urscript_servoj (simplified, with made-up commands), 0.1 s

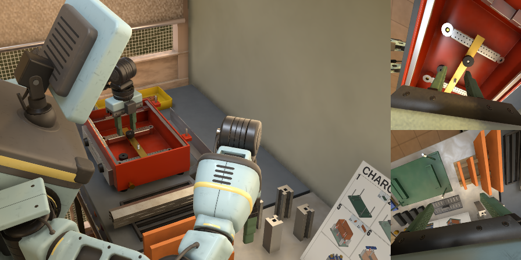R joints 130 56 -70 104 -78 115 -129, 477 -319 242, 0 0 -100, 0 100 0, 110. L joints 123 73 -84 127 95 -96 -16, 402 330 111, 0 0 -100, 94 33 0, 41. Torso joints 343. Base. Camera 107 -1007 943, 32 79 -53, 93 -37 0
right: servoj([2.2630, 0.9836, -1.2163, 1.8091, -1.3668, 2.0071, -2.2560])
right: rq_move(0)
left: servoj([2.1554, 1.2737, -1.4576, 2.2239, 1.6666, -1.6799, -0.2804])
left: rq_move(159)
set_torso([0.343])
set_base([0.000, 0.000, 0.0000])

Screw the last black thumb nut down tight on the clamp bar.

left: servoj([2.1428, 1.2652, -1.4414, 2.2409, 1.6687, -1.6848, 0.1374])
set_base([0.000, 0.000, 0.0003])
